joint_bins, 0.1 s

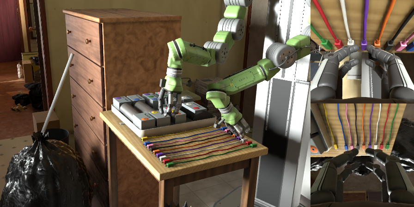R joints -7 19 27 61 38 -121 -23, 621 -154 171, 14 -5 -99, 34 94 0, 14, tips 18 -15 147, 18 15 147, -18 15 147, -18 -15 146. L joints -34 2 53 14 56 -130 151, 303 2 36, -55 20 -81, -34 -94 0, 15, tips 18 16 147, 18 -15 146, -18 -16 146, -18 15 146. Torso joints 816. Base. Camera 1581 726 636, -67 -67 -31, -71 71 0

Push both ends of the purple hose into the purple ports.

128 128 128 128 128 128 128 28 128 128 128 128 128 128 128 128 128 128 128 128 130 127 128 128 127 127 126 32 128 128 128 128 128 128 128 128 128 128 128 128 128 128 128 128
